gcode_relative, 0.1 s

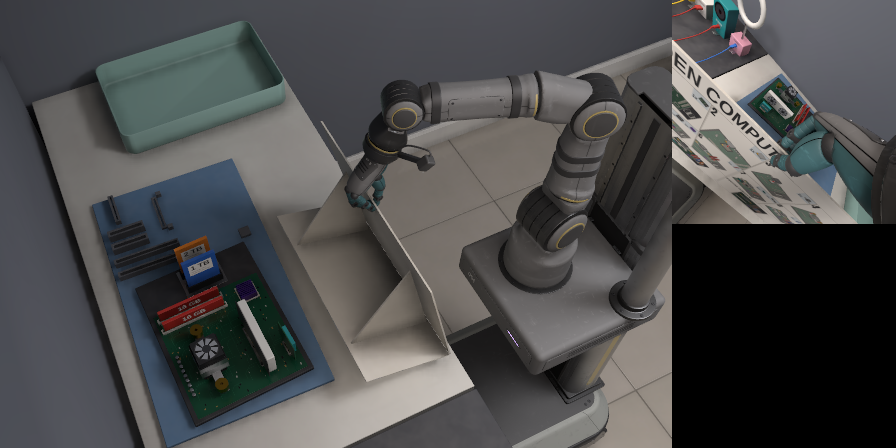R 375 -123 315, -26 0 -97, 97 1 -26, 0, tips 12 33 104, 19 44 106, 5 44 105. Base. Camera 765 600 1398, -23 -53 -81, -90 43 -2

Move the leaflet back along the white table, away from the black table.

G91 G1 X-0.4 Y0.7 Z-0.9
